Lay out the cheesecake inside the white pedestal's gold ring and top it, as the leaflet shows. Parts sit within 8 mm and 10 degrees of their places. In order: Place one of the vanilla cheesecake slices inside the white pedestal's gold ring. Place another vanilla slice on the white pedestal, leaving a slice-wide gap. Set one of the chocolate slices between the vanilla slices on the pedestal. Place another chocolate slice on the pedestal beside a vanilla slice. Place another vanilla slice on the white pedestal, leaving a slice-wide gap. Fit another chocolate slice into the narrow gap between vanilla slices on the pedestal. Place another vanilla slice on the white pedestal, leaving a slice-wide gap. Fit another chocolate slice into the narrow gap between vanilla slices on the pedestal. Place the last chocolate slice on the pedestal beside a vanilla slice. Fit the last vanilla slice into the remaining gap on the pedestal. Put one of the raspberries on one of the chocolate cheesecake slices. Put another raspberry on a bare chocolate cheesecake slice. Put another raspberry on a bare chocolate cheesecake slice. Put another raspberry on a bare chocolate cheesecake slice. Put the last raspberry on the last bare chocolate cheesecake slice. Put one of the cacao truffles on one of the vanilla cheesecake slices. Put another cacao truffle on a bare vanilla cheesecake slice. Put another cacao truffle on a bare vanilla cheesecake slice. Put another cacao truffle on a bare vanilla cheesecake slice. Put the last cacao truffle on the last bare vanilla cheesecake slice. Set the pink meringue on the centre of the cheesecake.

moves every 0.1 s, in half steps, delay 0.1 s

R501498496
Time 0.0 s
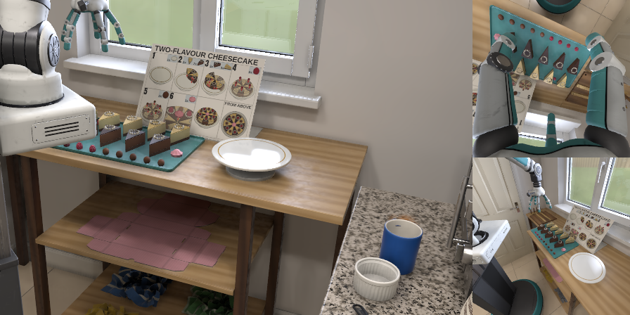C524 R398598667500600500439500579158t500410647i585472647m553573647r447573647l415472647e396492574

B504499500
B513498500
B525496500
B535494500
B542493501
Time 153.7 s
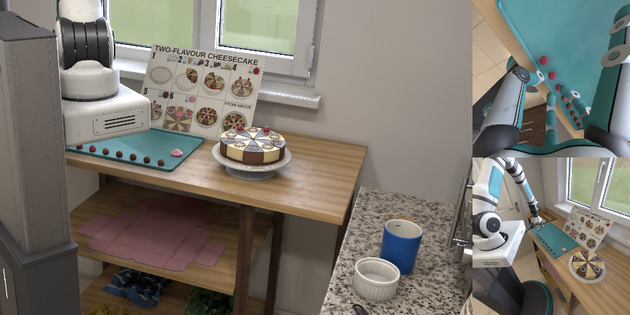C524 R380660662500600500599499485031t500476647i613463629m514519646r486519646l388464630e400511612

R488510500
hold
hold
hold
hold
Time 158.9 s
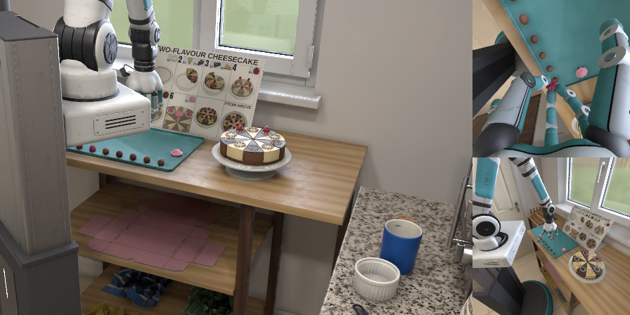C524 R443648644499600500599501486014t500485647i601467638m509512646r491513646l399467638e432496595

R622488463501502496500
R622488463
R621488465
R622488463
R622488463
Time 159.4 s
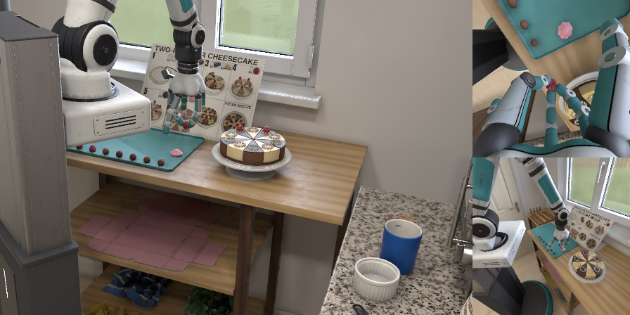C524 R479644633500600501599501485014t500485647i601467638m509512646r491513646l399467638e448496588

R622488463
R622490463
R619494465
R613498466
R590504471
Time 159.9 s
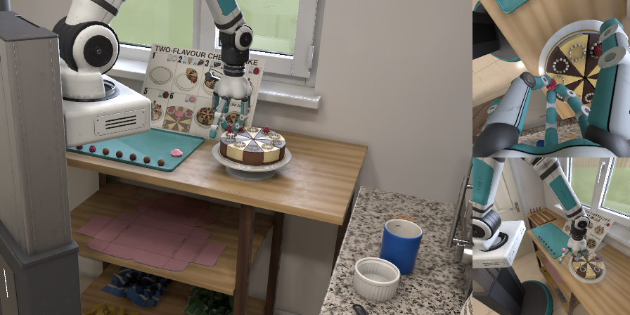C524 R507642625500600500599500485014t500485647i601467638m509512646r491513646l399467638e459499585

R555510481
R525510491
hold
R502500498t500504498m498498500
hold
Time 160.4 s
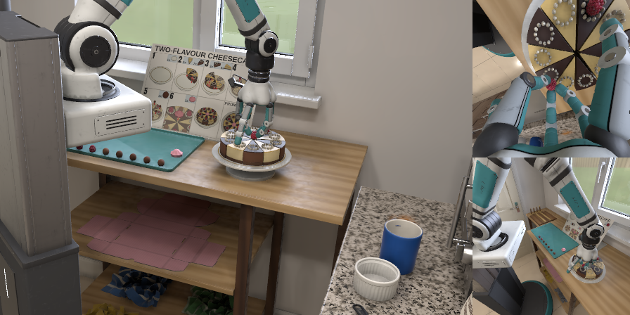C524 R521644621500600500599500485014t500485647i601467638m509512646r491513646l399467638e466503584

hold
hold
R498498498
hold
R496498498
R496498498
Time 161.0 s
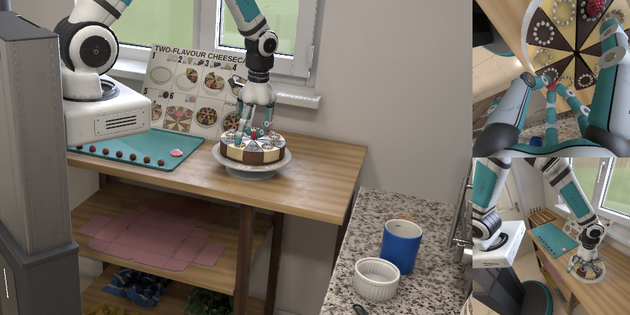C524 R521644621501600500599500485014t500486647i601467638m509513648r491513646l399467638e466503584

hold
hold
R499518496
R497534496500500502500
R499534496m498497498
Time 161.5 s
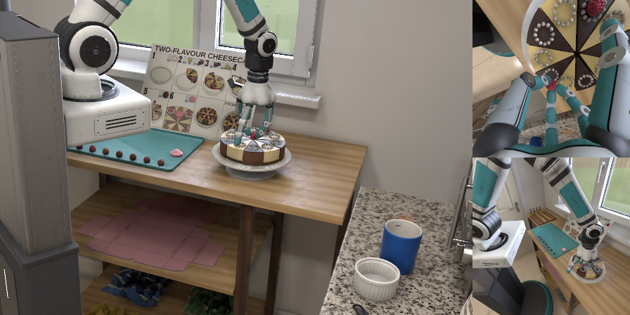C524 R521647621500600500599500485014t500486647i601467638m509513648r491513646l399467638e468505585

R500522498
R498512498
hold
hold
hold
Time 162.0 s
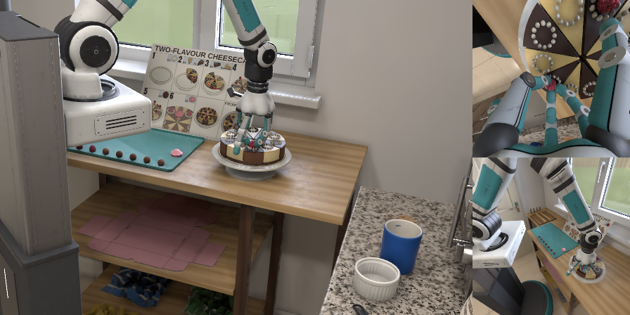C524 R521651621500600500599500485014t500486647i601467638m509512647r491513646l399467638e470507587

Rt500502499m499499499r501499499
R498500498t500501500m500500501r500499500
Rt500499500m500501500r500501500
Rm501500500r499501500
Rt500498500m501501500
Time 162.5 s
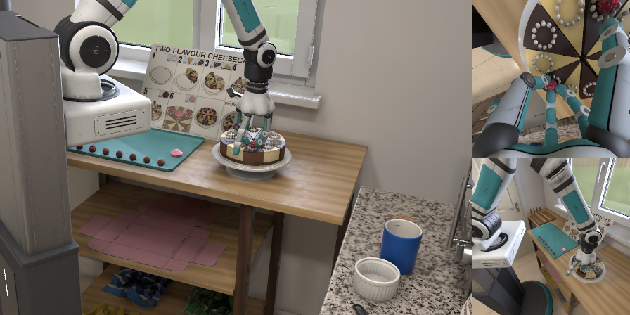C524 R520651621500600500599500485016t500485647i601467638m509513648r490514647l399467638e470507587

Rt500498500m501501500r499501500
Rt500495500i501500500m504505499r497504500l499500500
Rt500499500i505498497m502502499r500501500l495499497
R501498496t500497500i507498495m503503499r498502500l493498495
R501494496t500495500i507497494m503504500r497504500l493498494
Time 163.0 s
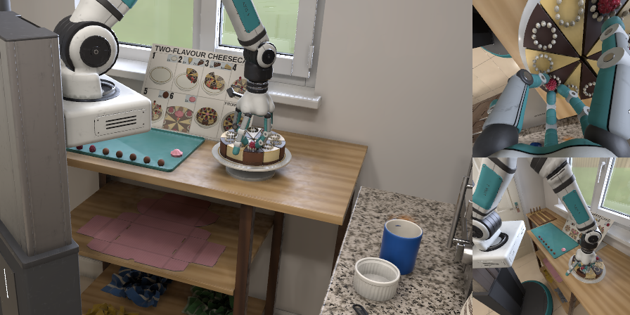C524 R520651621500600500599500485023t500481647i605466636m512516647r488516647l395466636e470507587

R498482498i506498495r497503500l494498495
R494466499500498500500i505498496m502502500l495498496
R467460508500482500500
R429462517500462500500
R400478526500448500500
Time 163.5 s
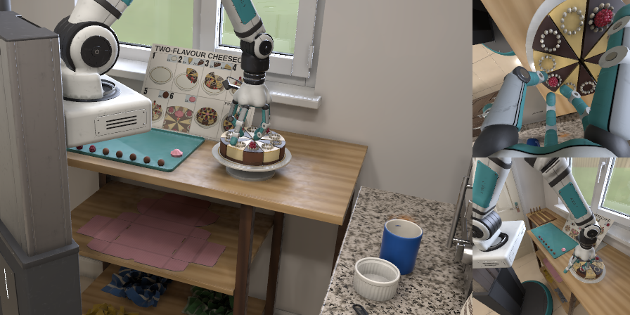C524 R513644623500600500600500499032t500476647i613463629m514519646r486519647l388464630e462501585

R387494532500442500500
R385508532500438502500l499500499
R385512532502438502500
R385514530502440502500
R383516530500440500500l498499498
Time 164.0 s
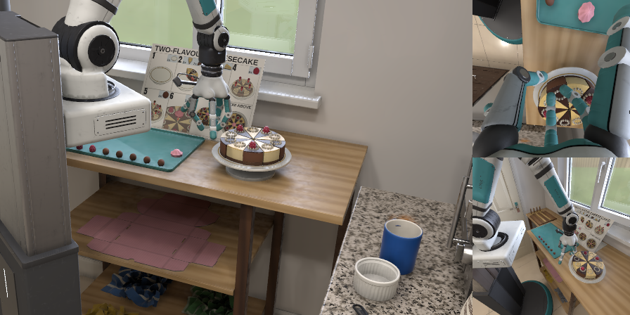C524 R486645631500600500588500547032t500476647i612463630m514519646r486519647l389464631e451497588

R383516531500438500500i500500499
R385514532502438502500
R385514530502440502500i501500499l499500499
R385516530502440502500i504499496
R385516532500438502500i504499496
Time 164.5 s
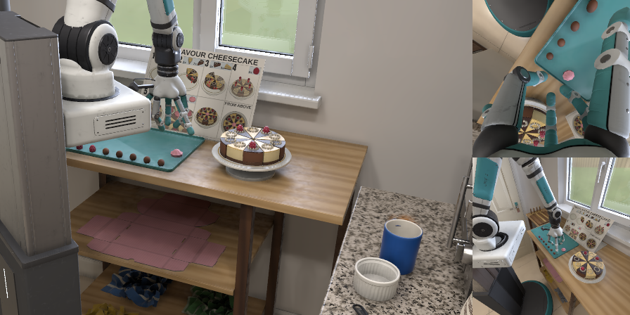C524 R455650640501600500549500587032t500476647i610464632m514519646r486519647l387463629e439497594

R385514532500440502500
R385514532502440502500i503499497
R385516532502438502500i502499498
R385516534500438502500
R383516533500440502500i503499497
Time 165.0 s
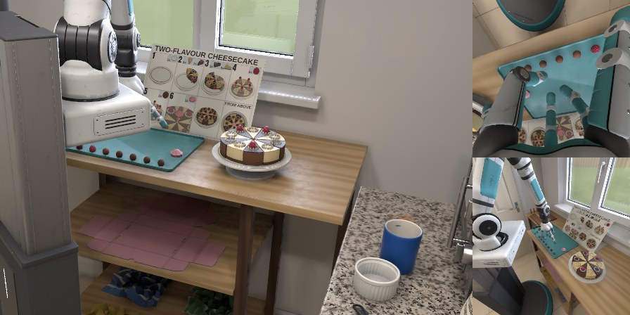C524 R421654649501600500488501599032t500476647i611464631m514519646r486519647l387463629e421501604

R383516531502440502500
R385518532501440504500
R395522531500444502500
R408526529500450502500
R435524518500466502500
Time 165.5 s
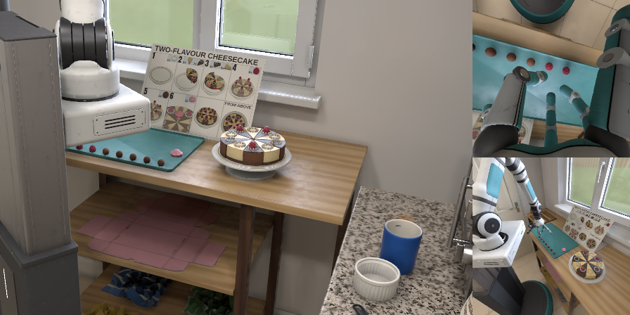C524 R392660658501600500440501580032t500476647i612464630m514519646r486519647l387463629e406508611

R467518508500482502500
R490508503
R498502500502498502500
hold
hold
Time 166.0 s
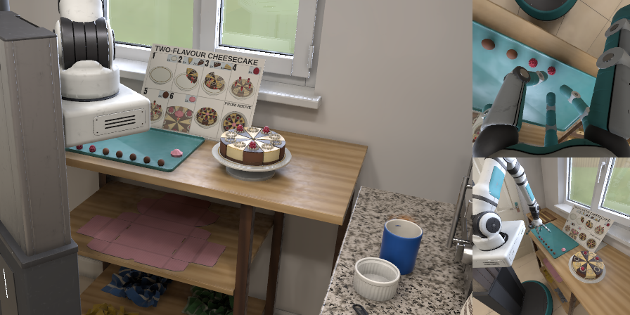C524 R388663659500600500433500574032t500476647i612464630m514519646r486519647l387463629e403510613

hold
hold
hold
R502498498
R504498499
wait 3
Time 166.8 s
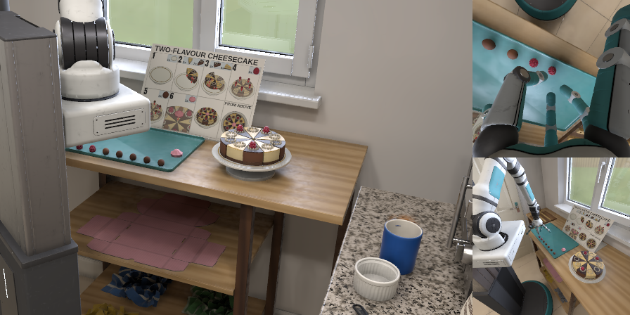C524 R388663659500600500433500574032t500476647i612464630m514519646r486519647l387463629e403510613

R499522496
R499546496
R501556496500502498500
R501548496
R501536496
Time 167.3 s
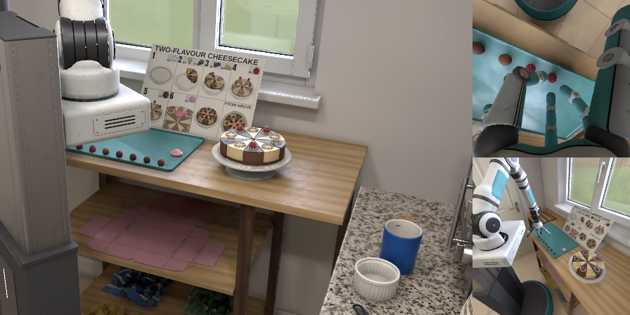C524 R388673659501600500434501575032t500476647i612464630m514519646r486519647l387463629e401517619

R500522498
R502510498
hold
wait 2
Rt500504500i501500499m498498500r502497500
Rt500507500m496495500r505495500
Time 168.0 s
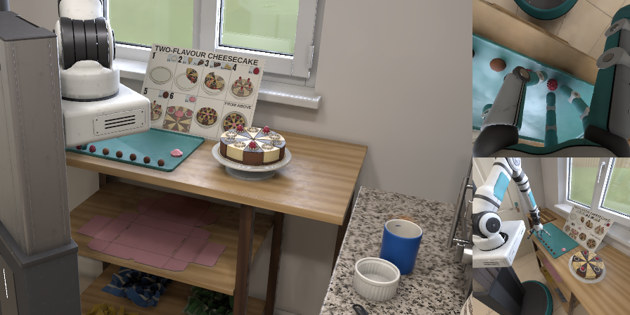C524 R388677659501600500434500575032t500476647i612464630m514519646r486519647l387463629e400520621

Rt500510500m494492500r506492500
Rt500505500i502499498m494491500
Rt500506500m497496500r503495500
Rt500503499i502499498m499499499r502498499l501500501
Rt500505497i499500501m498499498r502498498l504501503
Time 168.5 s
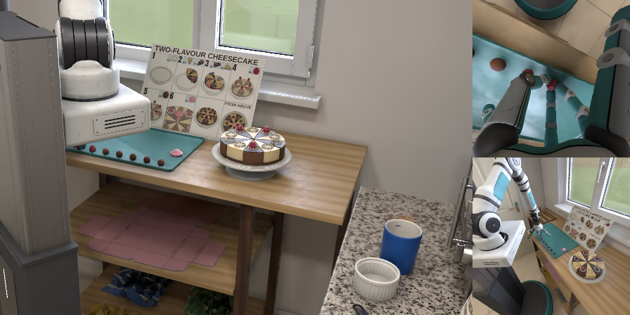C524 R388677659501600500434500575016t500484648i612464630m510513648r490512648l387463629e400520621

Ri497501503l505501504
R500500498i496501504m498497498l505502505
Rt500503498i496501503l506502504
Ri497501502l506502505
Ri498501502l504501503
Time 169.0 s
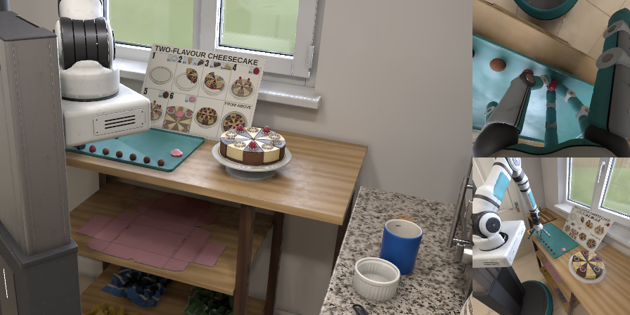C524 R388677659501600500434500575016t500485647i607465634m510513647r490513647l394466635e400520621

Ri496502503l503501502
R500488498
R500472498i498500501r503498498
R508446497i498500501
R523420493
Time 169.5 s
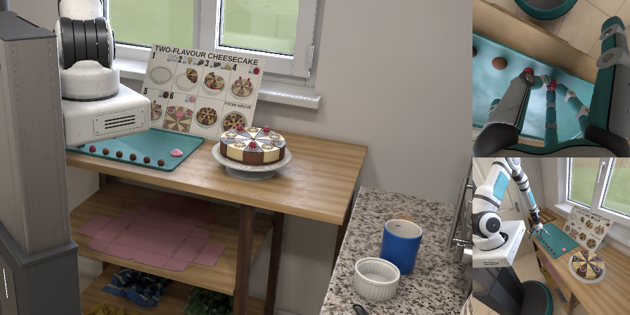C524 R388673659501600500434500575015t500485646i603466637m510513647r491513647l399467638e401515618

R546412490
R572422485
R595440482
R607458481
R613474480
